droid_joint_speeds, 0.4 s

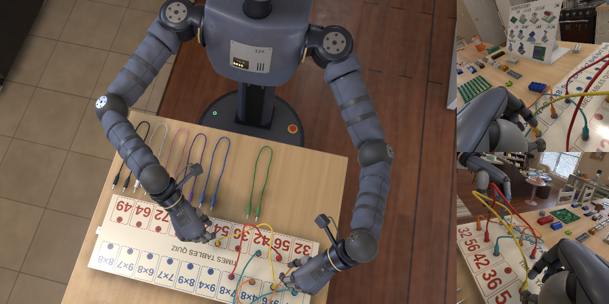R joints 76 26 -60 82 80 -62 24, 630 2 120, -11 41 -90, 84 52 13, 8, tips 15 30 124, 15 63 125, 6 44 73, -10 39 65, -22 40 59. L joints 70 34 -37 62 84 -76 -6, 691 222 123, -8 -42 -90, -88 46 -13, 9, tips 15 -30 124, 15 -64 125, 6 -44 75, -10 -40 68, -22 -39 59. Torso joints 645. Base. Camera 854 120 1291, -36 -10 -93, -23 97 -1

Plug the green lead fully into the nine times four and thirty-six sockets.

[0.13, 0.05, -0.25, 0.75, -0.44, 0.06, -0.54, 0.91, 0.000, 0.000, 0.000, 0.000, 0.000, 0.000, 0.000, -0.002, 0.002, 0.000, 0.003, 0.003, 0.001, -0.002, 0.002, -0.39, 0.52, 0.05, 1.33, 0.01, 0.20, -0.65, 0.90, 0.000, 0.000, 0.000, 0.000, 0.000, 0.000, 0.000, 0.000, 0.000, 0.000, 0.000, -0.003, 0.000, 0.000, 0.000, 0.002, 0.000, 0.000, 0.000]
